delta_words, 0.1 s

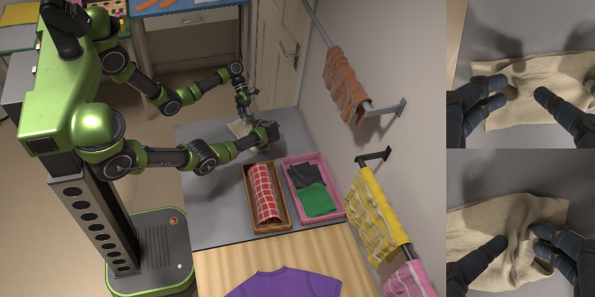R 119 1375 1094, -2 98 21, 36 20 -91, 26, tips 0 -22 146, 12 21 147, -12 21 147. L 65 1347 1223, 10 97 -22, 42 -24 -88, 28, tips 0 23 146, 12 -22 147, -12 -22 147. Base. Camera 1397, -3 79 61, 100 3 0

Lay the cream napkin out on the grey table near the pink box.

R left 1 up 2 tipaway 3 tipleft 1 open 1t500500500i500499499m500502501 L right 1 down 7 near 5 tipnear 3 tipright 1 open 1t500501500i500499500m500499500 B500500500
